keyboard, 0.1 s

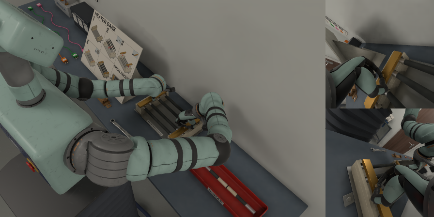R 82 952 687, 0 100 0, -94 0 35, 6, tips 14 24 91, 16 48 92, 6 37 62. L -64 950 860, 0 100 1, 34 1 -94, 4, tips 14 -26 90, 15 -49 93, 6 -36 62. Base. Camera 1011, -1 77 64, 100 1 0

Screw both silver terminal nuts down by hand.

R> e4 x4 thumb 0 3 -1 index 0 -3 -1 L> w1 e4 x4 thumb 0 -3 -2 index 0 2 -2 middle 0 0 -1
